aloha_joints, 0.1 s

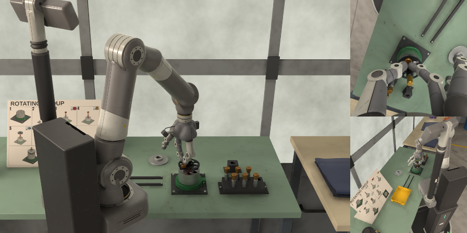R joints 6 6 14 128 -16 53 -82, 447 51 142, 0 0 -100, 22 97 0, 0, tips 0 -15 175, 30 113 166, 0 9 176, -30 114 166. Torso joints 759. Camera -634 -1078 1088, 61 66 -44, 74 -67 1
[0.104, 0.112, 0.245, 2.235, -0.281, 0.932, -1.426, 0.00, 0.000, -0.015, 0.175, 0.030, 0.113, 0.166, 0.000, 0.009, 0.176, -0.030, 0.114, 0.166, 0.759]

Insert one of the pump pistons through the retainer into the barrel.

[0.113, 0.053, 0.240, 2.178, -0.301, 1.069, -1.488, 0.21, 0.000, -0.028, 0.176, 0.030, 0.125, 0.157, 0.000, 0.026, 0.178, -0.030, 0.125, 0.157, 0.760]
